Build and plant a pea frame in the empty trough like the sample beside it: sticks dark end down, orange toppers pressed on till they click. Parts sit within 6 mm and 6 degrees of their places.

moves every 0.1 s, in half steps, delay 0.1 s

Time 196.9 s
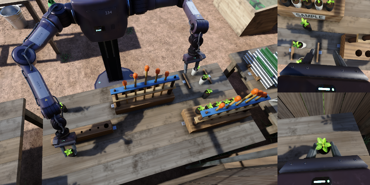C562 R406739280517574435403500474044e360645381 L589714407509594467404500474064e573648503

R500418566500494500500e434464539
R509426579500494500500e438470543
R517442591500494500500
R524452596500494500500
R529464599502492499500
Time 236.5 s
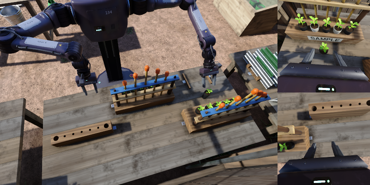C562 R431714364509594467404500474053e354628385 L623730388517575436403500474063e576644492

hold
L496496501
L494496499
hold
hold
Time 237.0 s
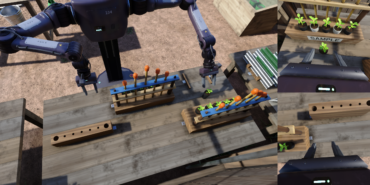C562 R431714364509594467404500474053e354628385 L623730388517575436403500474063e576644492

hold
L498508494
L500520487
L500534480
L502542476
L503544475
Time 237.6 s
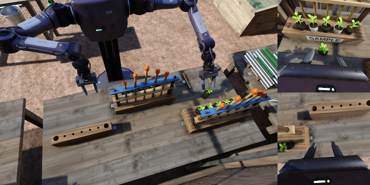C562 R431714364509594467404500474053e354628385 L623736384517575436403500474063e577645483

L504542479
L503532485499498498500
L500520490
hold
L497500500
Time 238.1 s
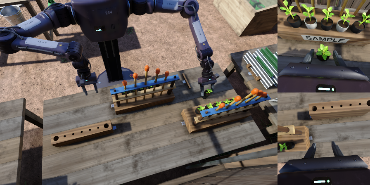C562 R431714364509594467404500474053e354628385 L625745379518574436404500473063e577648475

hold
L498496501500502500479
hold
hold
hold
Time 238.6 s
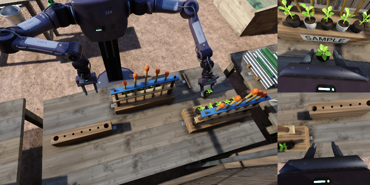C562 R431714364509594467404500474053e354628385 L625745379517574435403500474049e577648475

hold
L497498502500500500497
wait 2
L498498501500500500490
L498498501500500500490
hold
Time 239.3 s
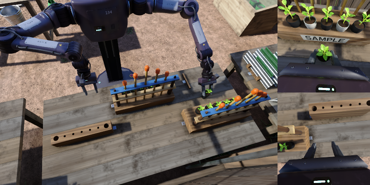C562 R431714364509594467404500474053e354628385 L625745379517574435403500474042e577648475

hold
L498498501500498500522
hold
hold
hold
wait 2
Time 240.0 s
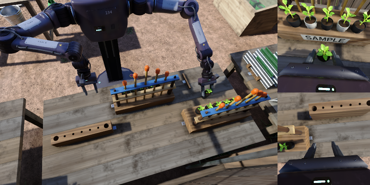C562 R431714364509594467404500474053e354628385 L625745379518575436404500473064e577648475

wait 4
L498496501
hold
hold
L498496501
hold
L498494504
L496480511
L492464519
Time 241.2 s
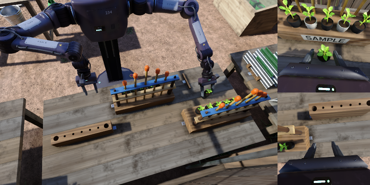C562 R431714364509594467404500474053e354628385 L625745380518575436404500473064e577647477

L491444530
L490430536
L491442530
L492464519
L495482506
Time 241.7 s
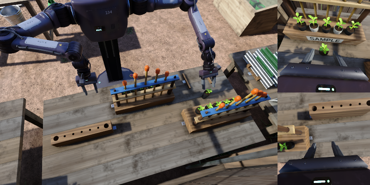C562 R431714364509594467404500474053e354628385 L623730387518574436404500473064e576644491

hold
hold
hold
hold
hold
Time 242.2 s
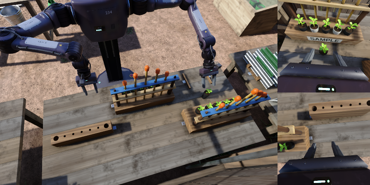C562 R431714364509594467404500474053e354628385 L623729387518574436404500473064e576644492

L497498502
hold
L497498502
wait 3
L499510496
L500522490
L502534483
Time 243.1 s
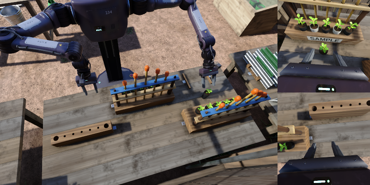C562 R431714364509594467404500474053e354628385 L623731387518575436404500473064e576644489

L503544478499502498500
L504546476
L504542479
L503530485
L500518490
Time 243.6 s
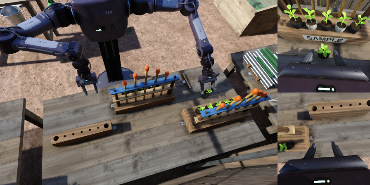C562 R431714364509594467404500474053e354628385 L624743380517574435403500474064e577647477

L498508497e500500477
L497500500e501500484
hold
L498498504500500500478
hold
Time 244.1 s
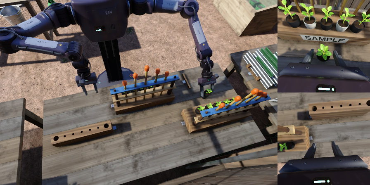C562 R431714364509594467404500474053e354628385 L624745379517574435403500474064e577647475

hold
hold
hold
hold
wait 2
L496478501
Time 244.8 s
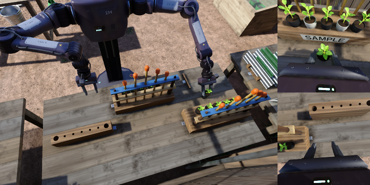C562 R431714364509594467404500474053e354628385 L624745379517574435403500474043e577647475

L489460506
L461452525500508500500
L432454546500516500500
L412458553500522500500
L401464552500526500500
